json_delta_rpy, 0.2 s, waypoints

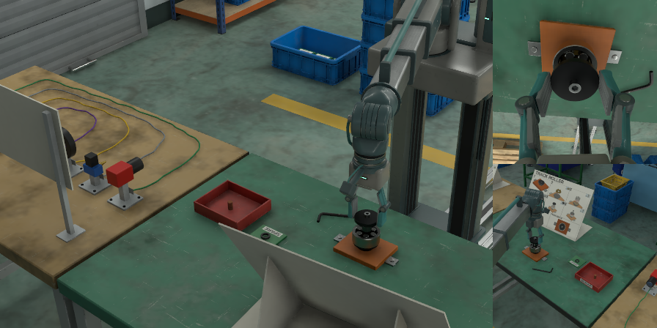R 810 295 97, 0 0 -100, 14 -99 0, 53. Base. Camera 1977 998 1077, -63 -56 -53, -64 76 -4

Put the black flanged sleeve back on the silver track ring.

{"arm": {"position": {"x": 0.0, "y": 0.0, "z": -2.0}, "grip": 0.44}, "base": {"forward": -0.1, "left": 0.0, "turn_left": 0.0}}
